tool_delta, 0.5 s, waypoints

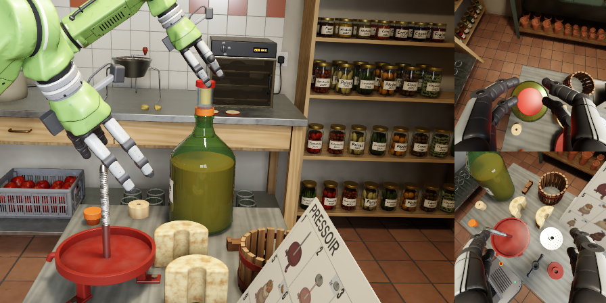R -173 253 696, 34 85 40, 67 8 -74, 126, tips 18 -74 147, 18 74 147, -18 74 147, -18 -74 147. L -33 168 1098, 57 81 14, 24 0 -97, 36, tips 18 26 146, 18 -26 146, -18 -28 147, -18 28 147. Camera 564, 2 31 95, 100 -5 0

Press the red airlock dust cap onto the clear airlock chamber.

R500500500500500500500 L498500501500500500528t500516500i500484500m500521491r500478490
